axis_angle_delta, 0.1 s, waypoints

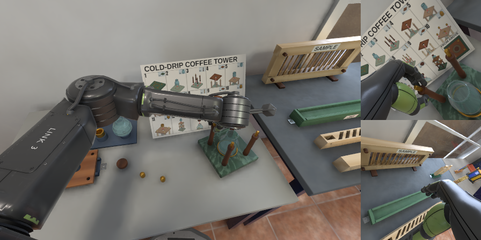R 521 -523 1091, -1 0 -100, 76 -64 0, 96, tips 15 -12 123, 21 106 124, 4 106 125, -13 107 122, -28 104 102. L 468 -110 858, 5 1 -100, -99 -13 -5, 16, tips 15 -31 123, 24 -63 125, 5 -62 124, -10 -43 56, -22 -42 51. Base. Camera 101 -2 1307, 66 2 -75, 2 -100 0

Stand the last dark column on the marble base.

right position: 0.0 0.0 0.0
left position: 0.0 0.0 1.6; rotation: -0.25 0.92 0.30 0.5; gripper: 2.2; thumb: 0.0 0.3 0.0; index: 0.0 -0.3 0.0; middle: 0.0 -0.4 0.0; ring: 0.0 0.1 0.2; little: 0.0 0.0 0.0
base: 0.0 0.0 0.0
